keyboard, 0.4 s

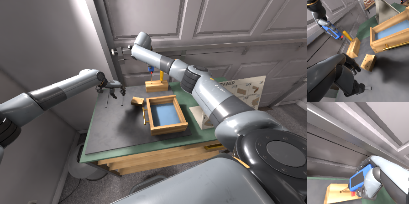R -28 386 702, 2 100 2, 36 -2 93, 34, tips 0 22 121, 25 67 124, 6 78 124, -14 68 121. L -235 498 499, 1 100 1, -76 1 -65, 36, tips 17 -20 123, 26 -73 125, 6 -73 124, -15 -73 121. Base. Camera 633, 0 75 66, 100 0 0

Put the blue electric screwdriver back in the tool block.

R> d3 f7 x15 L> x1
